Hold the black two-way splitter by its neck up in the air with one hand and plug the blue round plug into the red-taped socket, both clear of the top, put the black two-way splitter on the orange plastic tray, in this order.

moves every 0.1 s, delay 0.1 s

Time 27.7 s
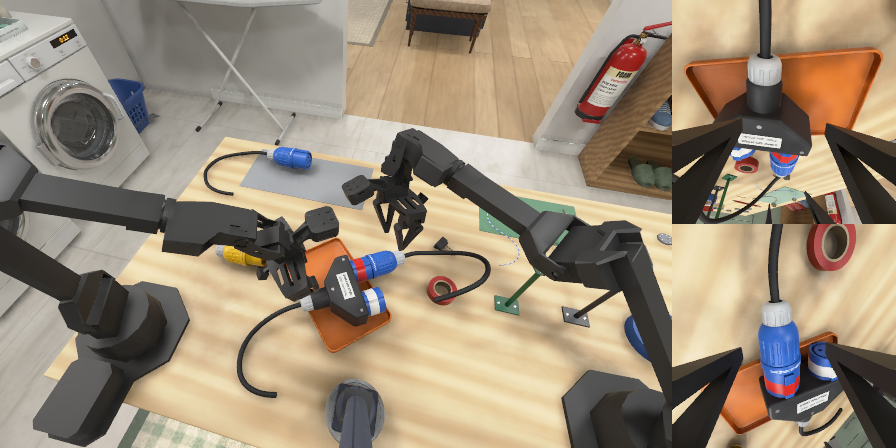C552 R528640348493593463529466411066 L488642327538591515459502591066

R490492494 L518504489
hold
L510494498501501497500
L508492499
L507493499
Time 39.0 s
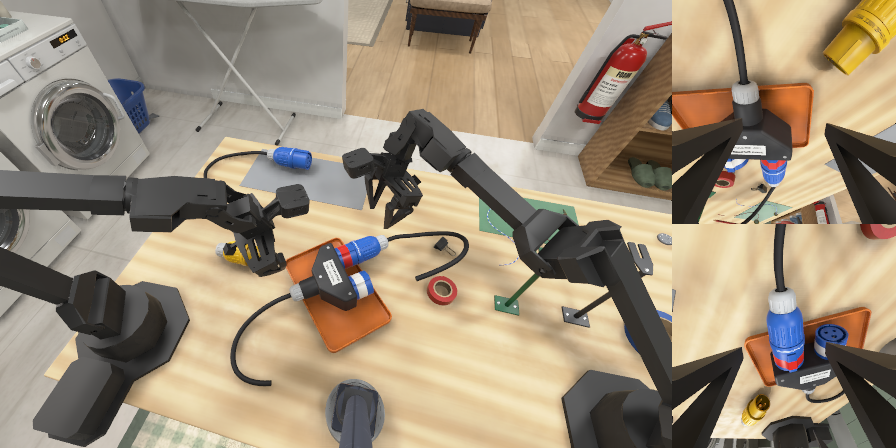C552 R521632359473593474534483407066 L470635337528594517456497590066

hold
hold
hold
hold
hold
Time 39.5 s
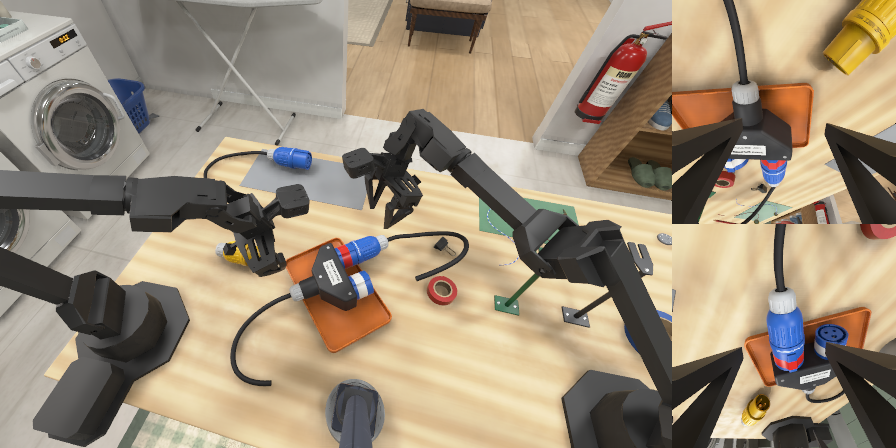C552 R521632359473593474534483407066 L470635337528594517456497590066

done
